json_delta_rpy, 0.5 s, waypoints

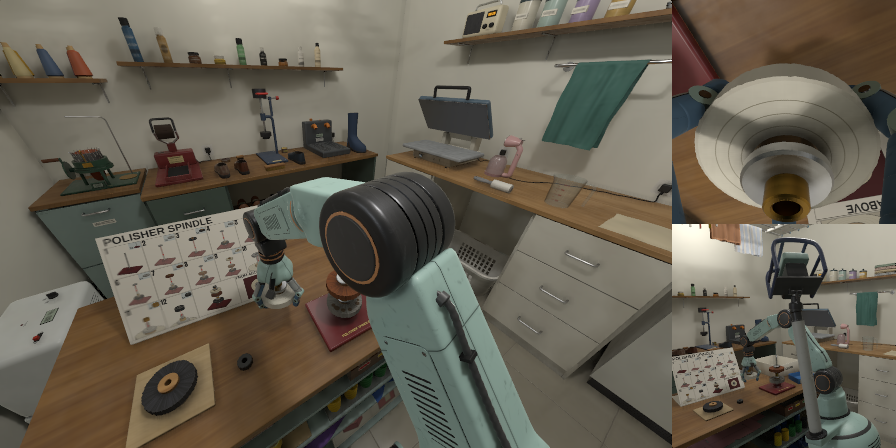R 501 75 93, -1 -1 -100, 80 59 -1, 71, tips 0 -48 145, 34 20 144, -37 21 144. Base. Camera 57 163 613, 72 -44 -54, -52 -85 0

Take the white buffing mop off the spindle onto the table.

{"arm": {"position": {"x": 3.6, "y": 9.2, "z": -41.7}, "rotation": {"roll": -0.2, "pitch": -0.3, "yaw": 2.1}, "grip": 0.39, "thumb": {"thumb_x": 0.0, "thumb_y": 32.8, "thumb_z": -8.8}, "index": {"index_x": -29.9, "index_y": -24.2, "index_z": -12.0}, "middle": {"middle_x": 32.0, "middle_y": -25.3, "middle_z": -13.0}}, "base": {"forward": -0.1, "left": 0.0, "turn_left": 0.0}}
